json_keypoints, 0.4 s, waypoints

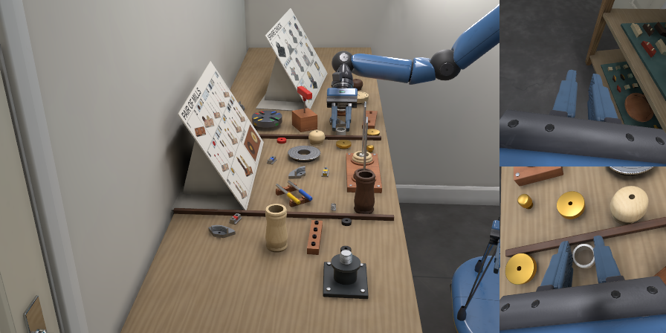R 641 -27 852, -6 70 -71, 100 9 0, 31. L 182 388 666, 21 84 -50, 97 -24 0, 20. Base. Camera 461 1769 1614, 23 -86 -45, -97 -24 -4
{"right": {"points": [648.6, -111.2, 937.0, 615.4, -28.8, 852.3, 666.5, -24.4, 852.1]}, "left": {"points": [156.9, 287.2, 726.2, 201.0, 383.3, 666.1, 162.3, 392.7, 666.1]}, "base": [0.0, 0.0, 0.000]}

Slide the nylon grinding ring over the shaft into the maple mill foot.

{"right": {"points": [642.9, -103.9, 964.7, 614.6, -21.2, 879.9, 655.1, -17.5, 879.8]}, "left": {"points": [156.8, 287.3, 726.3, 200.9, 383.4, 666.1, 162.2, 392.9, 666.1]}}
